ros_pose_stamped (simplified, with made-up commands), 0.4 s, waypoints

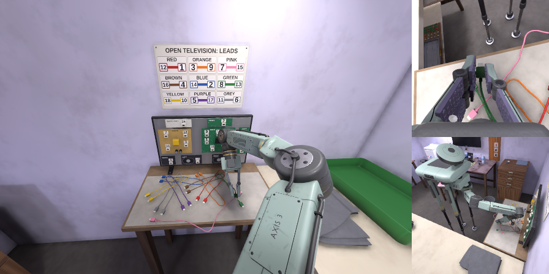R 651 -151 97, -66 -7 -75, 16 96 -22, 13. Base. Head -3 27. Camera 248 -5 566, 89 -5 -45, -5 -100 0
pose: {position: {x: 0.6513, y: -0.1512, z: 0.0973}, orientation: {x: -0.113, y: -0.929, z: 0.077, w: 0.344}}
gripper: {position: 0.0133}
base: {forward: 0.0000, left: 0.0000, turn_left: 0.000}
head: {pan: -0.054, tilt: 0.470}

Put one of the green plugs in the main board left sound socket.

pose: {position: {x: 0.6136, y: -0.1697, z: 0.1494}, orientation: {x: -0.412, y: -0.835, z: -0.046, w: 0.362}}
gripper: {position: 0.0000}
base: {forward: 0.0000, left: 0.0001, turn_left: 0.000}
